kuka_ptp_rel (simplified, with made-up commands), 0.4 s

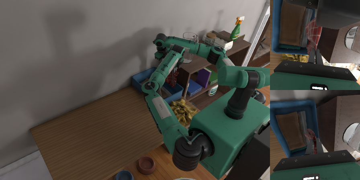R joints 96 30 -90 65 82 -105 -146, 734 -290 240, -5 -27 -96, 1 -96 27, 11. L joints 88 -18 -75 54 74 -83 71, 625 -289 238, 18 -27 -95, -1 -96 27, 4. Torso joints 659. Base. Camera -166 750 1158, 57 -49 -66, -63 -78 4

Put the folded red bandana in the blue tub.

R: PTP_REL {A1 -2.14, A2 0.65, A3 -0.97, A4 0.68, A5 -2.24, A6 1.80, A7 0.25}
R: GRIP(7.5)
L: PTP_REL {A1 -3.05, A2 -0.39, A3 -0.68, A4 -0.45, A5 -1.69, A6 3.34, A7 -0.05}
L: GRIP(3.8)
